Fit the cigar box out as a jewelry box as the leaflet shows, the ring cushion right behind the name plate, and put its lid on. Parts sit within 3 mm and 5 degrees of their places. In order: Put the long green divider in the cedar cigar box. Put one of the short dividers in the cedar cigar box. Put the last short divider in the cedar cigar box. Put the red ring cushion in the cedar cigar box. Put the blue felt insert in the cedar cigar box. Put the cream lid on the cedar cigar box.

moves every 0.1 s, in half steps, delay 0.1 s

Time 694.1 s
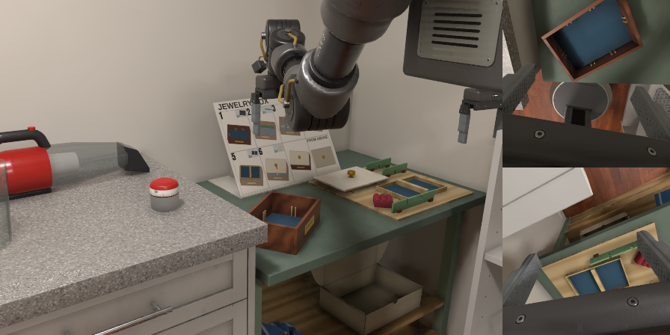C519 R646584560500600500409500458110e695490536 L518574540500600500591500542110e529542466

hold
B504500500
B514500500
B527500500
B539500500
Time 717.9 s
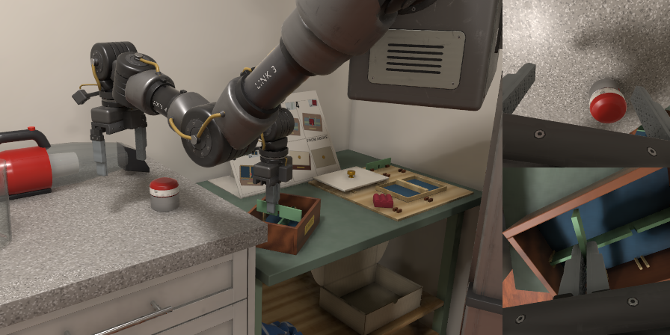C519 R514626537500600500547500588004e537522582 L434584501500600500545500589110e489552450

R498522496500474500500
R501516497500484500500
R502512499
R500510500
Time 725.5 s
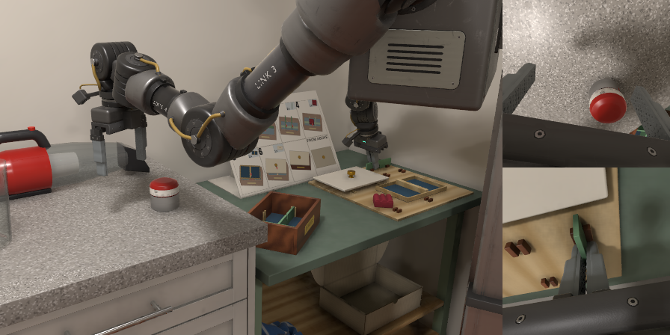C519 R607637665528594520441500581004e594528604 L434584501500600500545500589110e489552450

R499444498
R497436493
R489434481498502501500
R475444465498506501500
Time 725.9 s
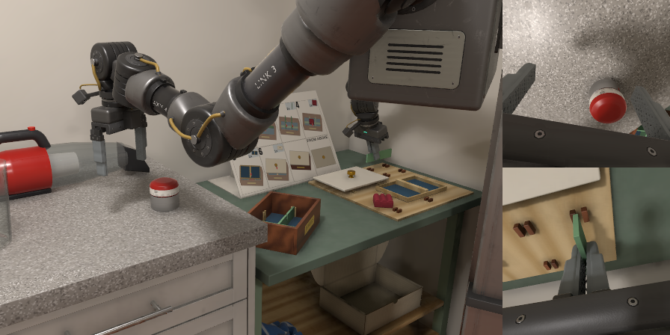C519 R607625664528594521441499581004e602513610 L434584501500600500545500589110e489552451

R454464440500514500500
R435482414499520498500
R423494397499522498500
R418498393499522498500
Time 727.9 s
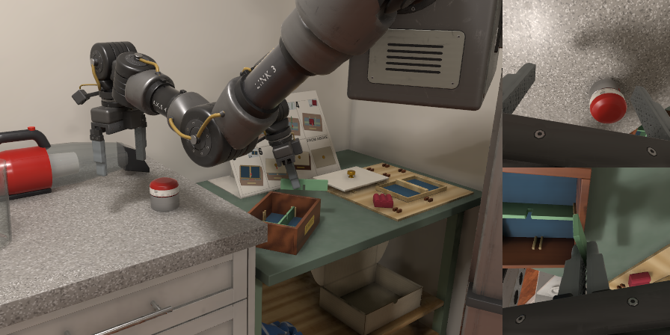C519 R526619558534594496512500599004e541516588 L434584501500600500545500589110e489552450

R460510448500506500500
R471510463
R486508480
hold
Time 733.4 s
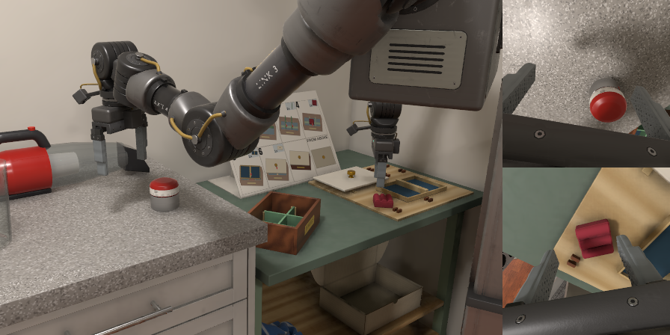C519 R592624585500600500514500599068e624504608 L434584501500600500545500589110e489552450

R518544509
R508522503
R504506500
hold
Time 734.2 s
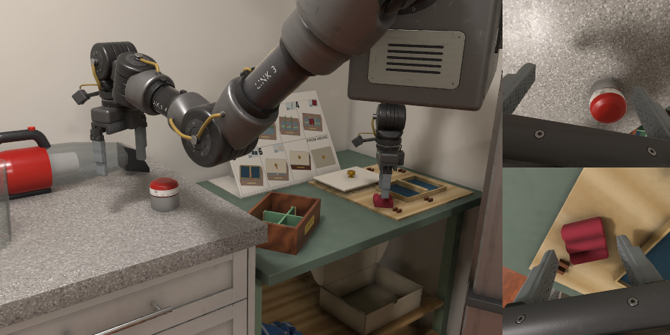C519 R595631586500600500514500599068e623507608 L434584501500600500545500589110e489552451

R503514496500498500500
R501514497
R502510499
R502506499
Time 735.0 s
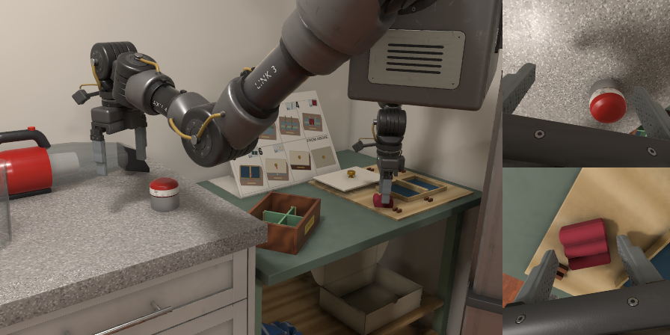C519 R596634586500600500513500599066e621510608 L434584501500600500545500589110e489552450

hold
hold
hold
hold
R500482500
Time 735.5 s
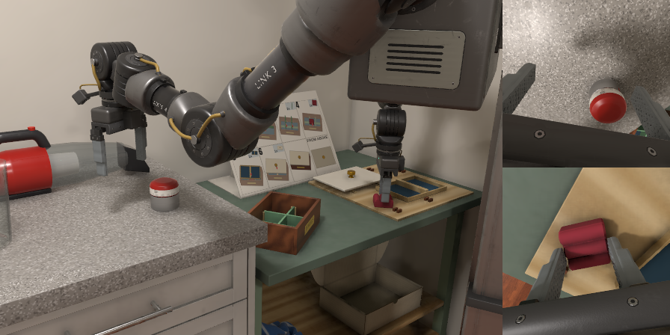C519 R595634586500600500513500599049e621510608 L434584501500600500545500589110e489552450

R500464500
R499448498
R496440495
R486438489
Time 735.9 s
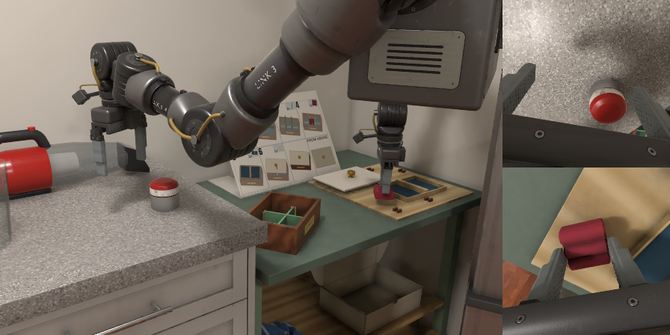C519 R595624586500600500513500599049e627503607 L434584501500600500545500589110e489552451

R473444480500504500500
R444462462500508500500
R419480445499510498500
R399492433499512498500
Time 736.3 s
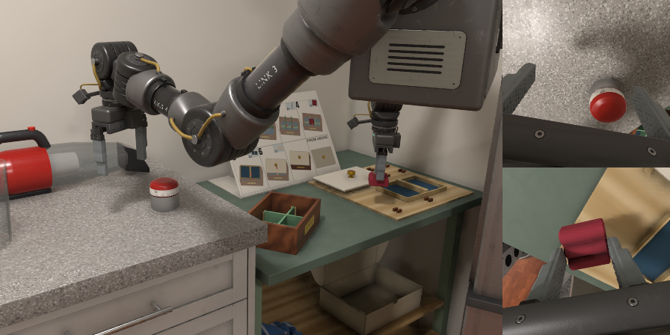C519 R582615577500600500519500598049e621504609 L434584501500600500545500589110e489552450

R392498427500512500500
R393500423500512500500
R393500423500512500500
R393500423500514500500
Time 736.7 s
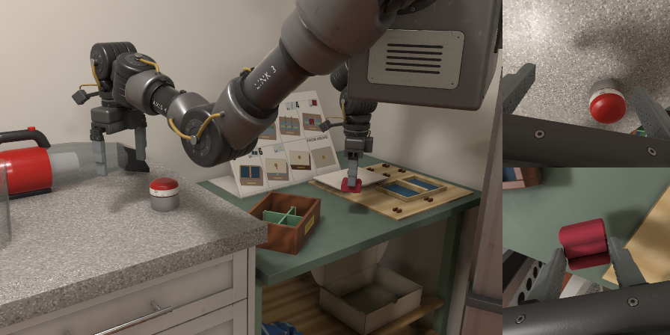C519 R563615563500600500526500597049e592515609 L434584501500600500545500589110e489552450

R392500425500514500500e340530461
R392500427500514500500
R399500431502512499500
R415502438500510500500
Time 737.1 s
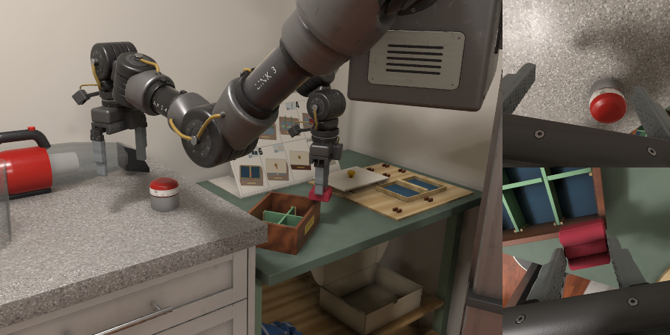C519 R541615548500600500535500594049e562520600 L434584501500600500545500589110e489552451

R432506450500506500500
R452510463
R464510475
R481506487
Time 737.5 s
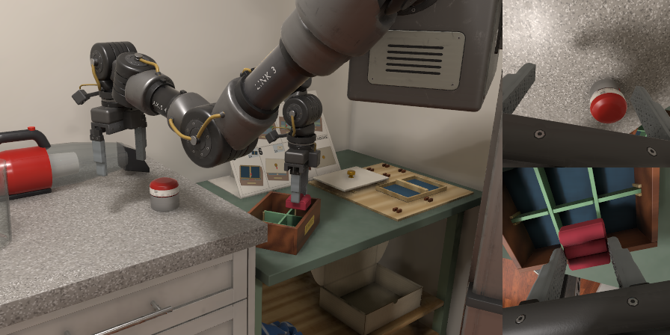C519 R528617539500600500538500593049e549523591 L434584501500600500545500589110e489552451

hold
hold
hold
R502518499
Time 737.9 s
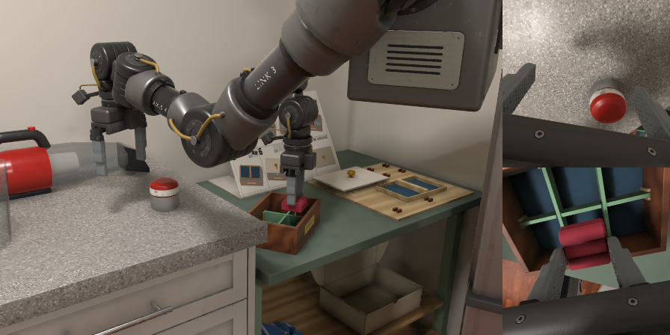C519 R528618539500600500538500593049e549523591 L434584501500600500545500589110e489552451

R500538500
R500548500
R500548500
R502544499e504522489
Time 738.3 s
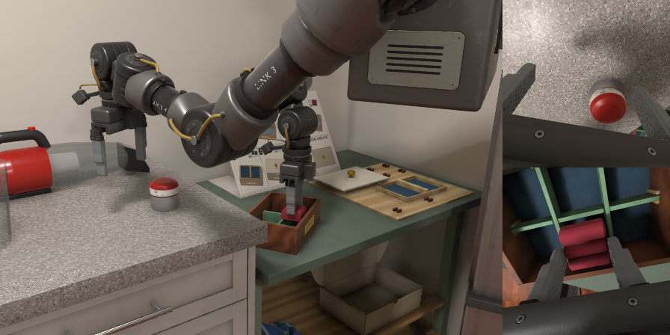C519 R528628539500600500538500593049e550529589 L434584501500600500545500589110e489552451

R502536499
R500520500
R500508500500500500505
hold
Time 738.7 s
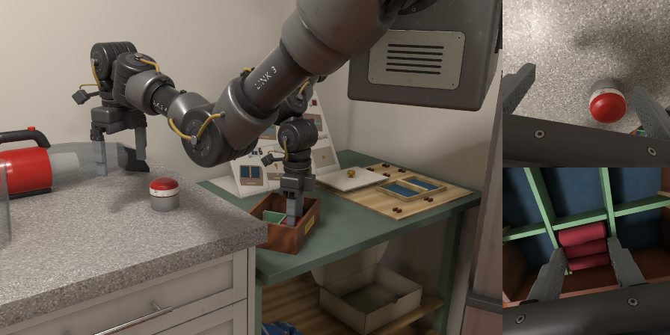C519 R528631539500600500538500593049e551531588 L434584501500600500545500589110e489552451

hold
hold
hold
R500496500
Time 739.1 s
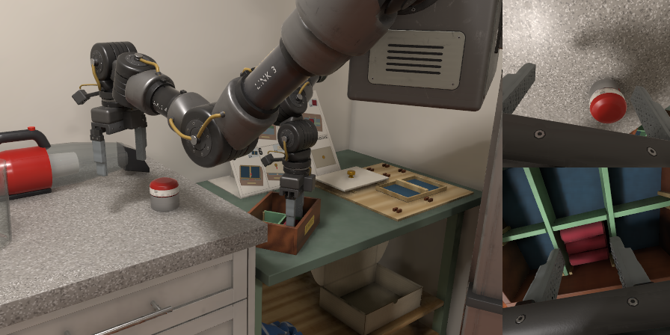C519 R528631539500600500537500593054e551531588 L434584501500600500545500589110e489552451

R500492500
hold
hold
hold
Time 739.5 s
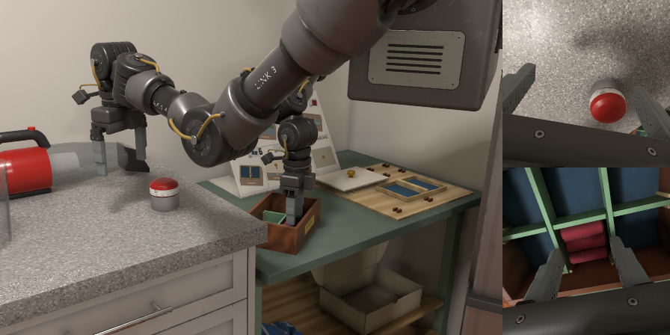C519 R528630539500600500537500593054e551531588 L434584501500600500545500589110e489552451

R500482500
R500464500500500500480
R504448503
R513444509500502500500
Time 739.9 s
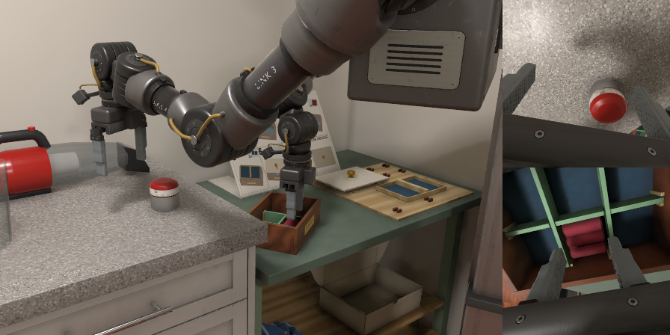C519 R529624539500600500537500593035e550527590 L434584501500600500545500589110e489552451

R541460531500508500500
R570484555500514500500
R592498572500516500500
R599500579500518500500
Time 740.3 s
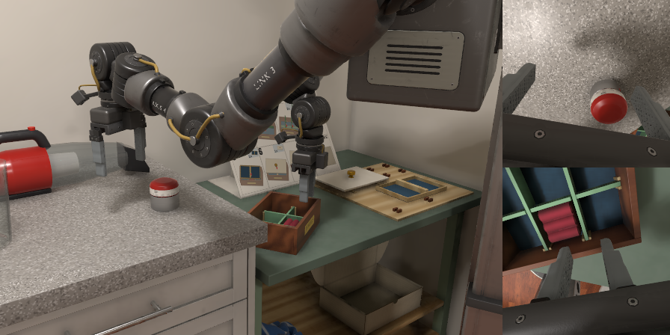C519 R543619551499600500546500589034e564523600 L434584501500600500545500589110e489552451

R603500582499520498500e638470552
R601500578500518500500e640462542
R601500578500518500500
R602500580500518500500
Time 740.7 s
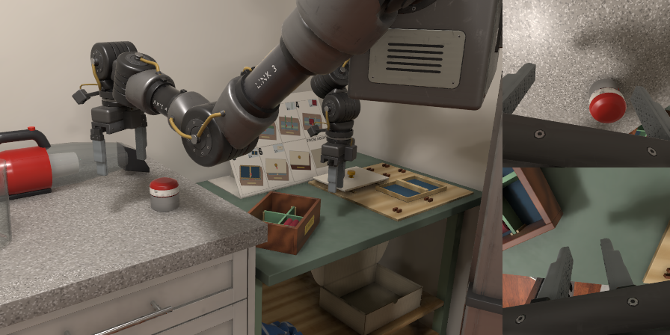C519 R562619566500600500557500583034e593516609 L434584501500600500545500589110e489552450

R600500581500518500500
R602500580500518500500
R600500581500520500500
R602498580500520500500
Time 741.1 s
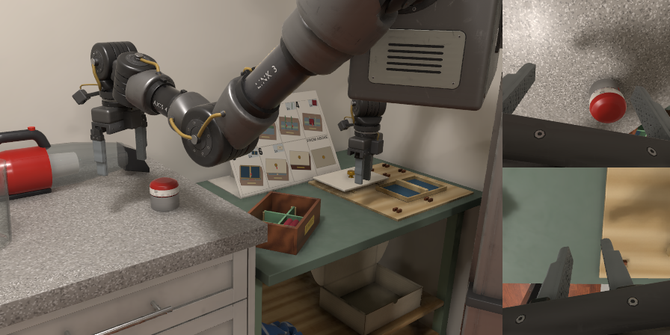C519 R583619583500600500567500574034e620506609 L434584501500600500545500589110e489552451

R599498579500518500500
R599500579500518500500
R600500581500518500500
R601500578500518500500
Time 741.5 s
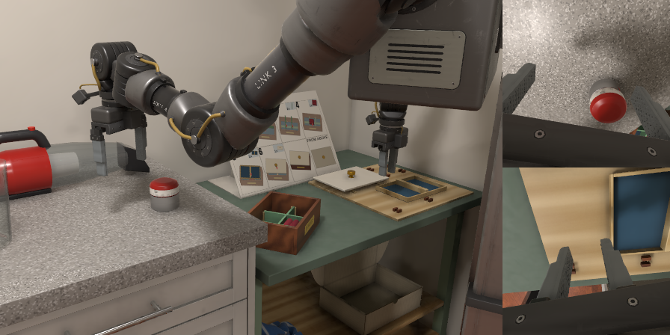C519 R607619602500600500577500563034e637496604 L434584501500600500545500589110e489552450

R591508570501516502500
R575518560501514502500
R555536545
R539552530
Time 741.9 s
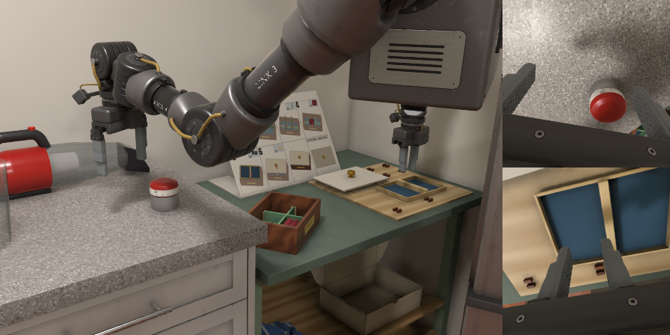C519 R621624613499600500582501557034e640494603 L434584501500600500545500589110e489552451

R522552518
R515540513
R510520506
hold
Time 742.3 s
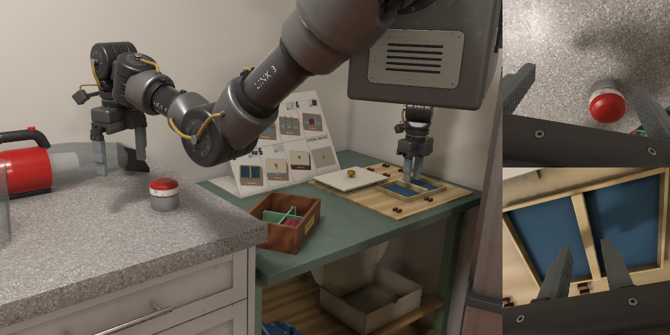C519 R624631615499600500582501557034e635500604 L434584501500600500545500589110e489552450

hold
hold
hold
hold
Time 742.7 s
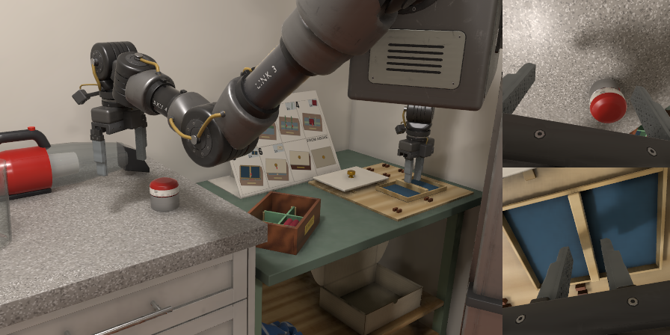C519 R624631615499600500582500557034e635500604 L434584501500600500545500589110e489552450

hold
hold
R497500499
hold
R498500501
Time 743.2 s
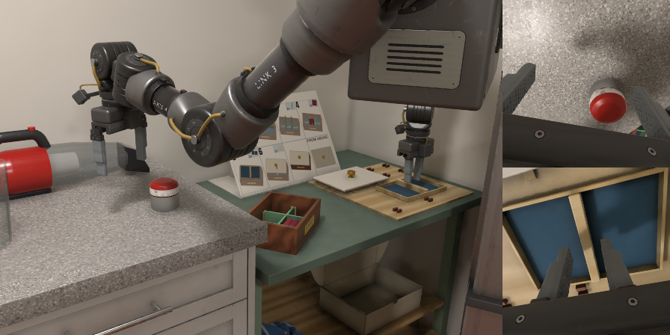C519 R624631615499600500582500557034e635501604 L434584501500600500545500589110e489552450

hold
hold
R500510500
R500520500
R502524499
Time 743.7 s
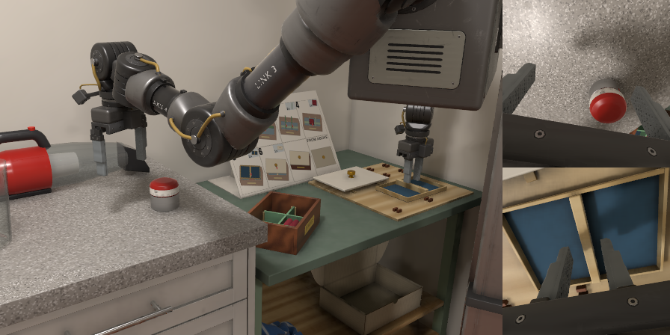C519 R624633615499600500582501557034e634502605 L434584501500600500545500589110e489552450

R503522501
R502516499
R502508499
hold
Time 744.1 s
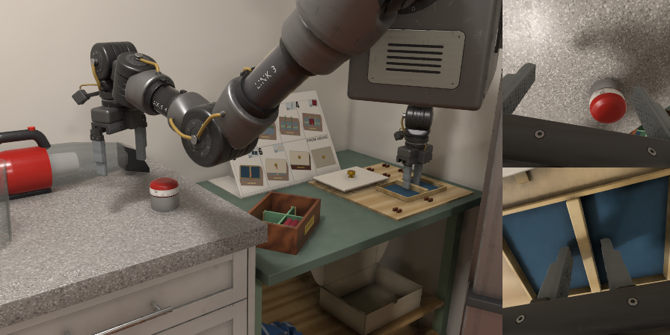C519 R624637616499600500582501557034e632505605 L434584501500600500545500589110e489552450

hold
R499500498500502500466
hold
hold
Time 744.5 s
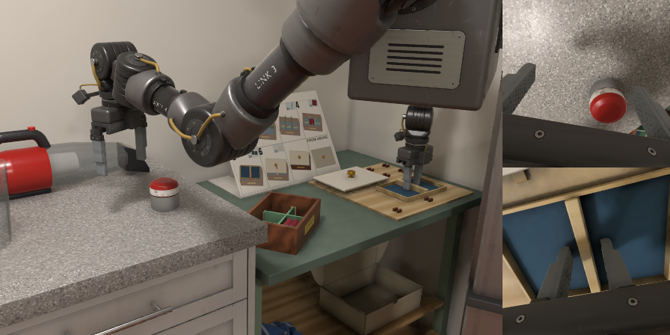C519 R624637615499600500583501556024e632506605 L434584501500600500545500589110e489552450

hold
hold
hold
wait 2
R500482500
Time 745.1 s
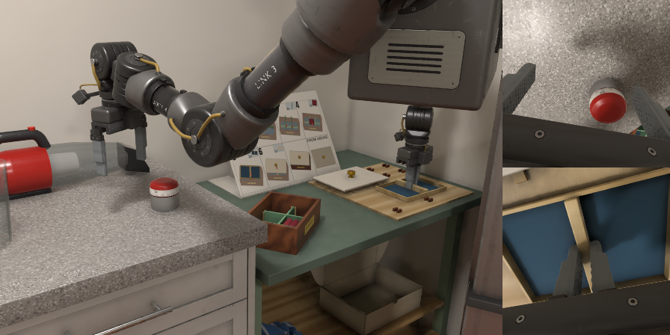C519 R624637615499600500583500556011e632506605 L434584501500600500545500589110e489552450

R500464500
R500446500
R496436497
R489434490
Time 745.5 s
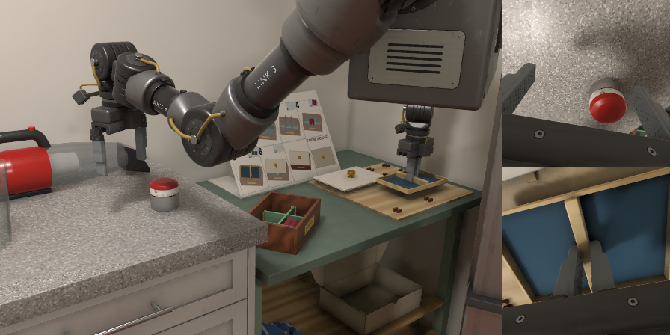C519 R623625615499600500583500556011e638497604 L434584501500600500545500589110e489552450

R472442482500498500500
R445460464500490500500
R422478446500484500500
R402492433497482499500
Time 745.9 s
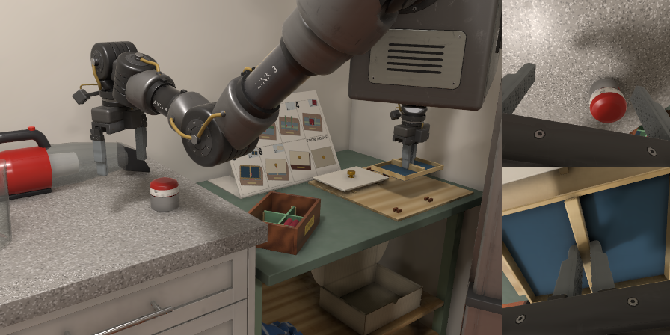C519 R611618607499600500578500562011e641492603 L434584501500600500545500589110e489552450

R393496429497482499500
R390500426500480500500
R390500426500480500500
R392500425500482500500e415548522
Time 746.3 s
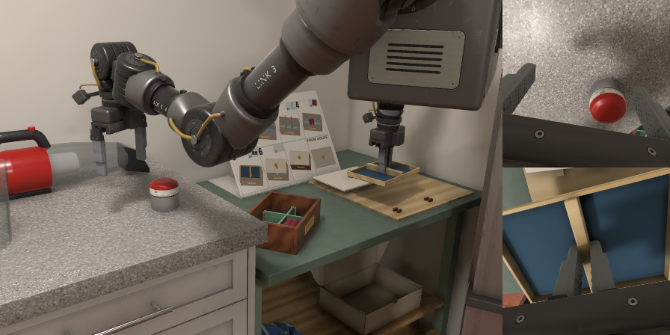C519 R588618591500600500569500573011e630501606 L434584501500600500545500589110e489552450

R392500425500482500500
R390498426500480500500
R391500423500480500500
R390500426500482500500
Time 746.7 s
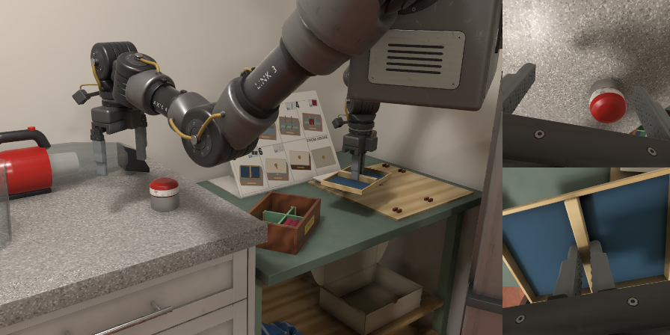C519 R569618578499600500559500580011e608511609 L434584501500600500545500589110e489552450

R392500425500482500500e360542489
R392498427500482500500
R392498425500480500500
R393500424500480500500
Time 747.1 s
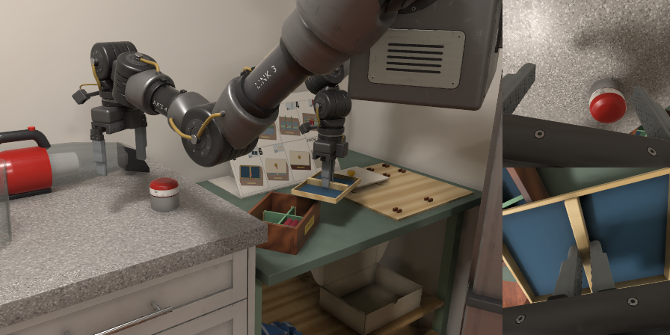C519 R543618561500600500546500589011e580519606 L434584501500600500545500589110e489552450

R398500429502482499500
R412502440502486499500
R429506454500490500500
R451510466
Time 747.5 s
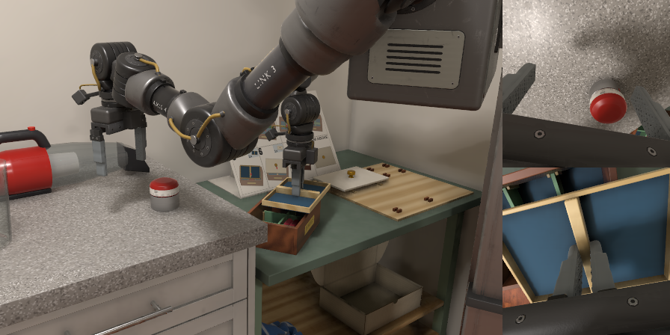C519 R527619550500600500538499592011e558524596 L434584501500600500545500589110e489552450

R466510474
R482506486
hold
hold
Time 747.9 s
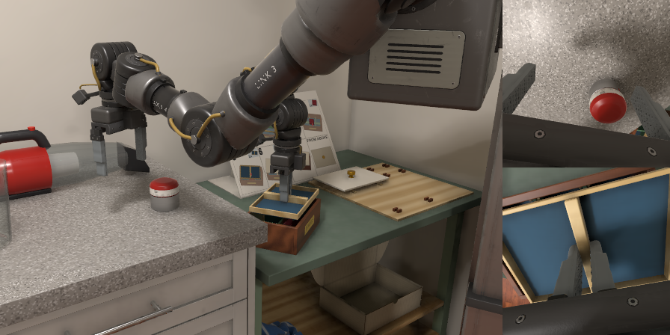C519 R523620547500600500538500593011e553526593 L434584501500600500545500589110e489552450

hold
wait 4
R498500490
R493502481
R492502477
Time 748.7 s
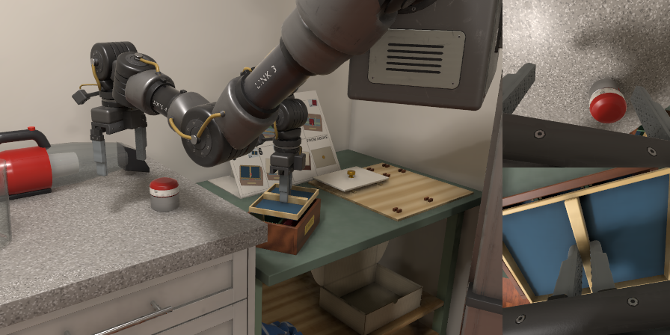C519 R522621545500600500538500593011e552526592 L434584501500600500545500589110e489552450

R491502480
R494502487
R497504495
R502508499
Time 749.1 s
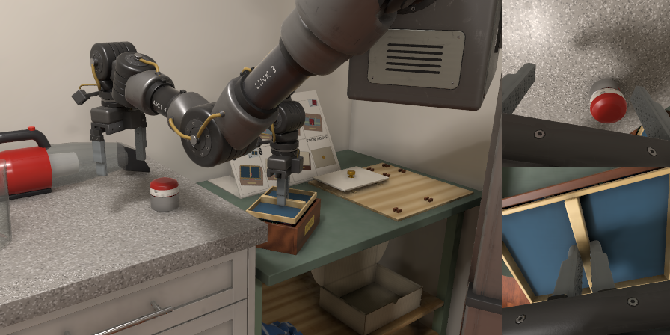C519 R521621542500600500538500593011e550527590 L434584501500600500545500589110e489552450

R502510499
R500508500
hold
hold
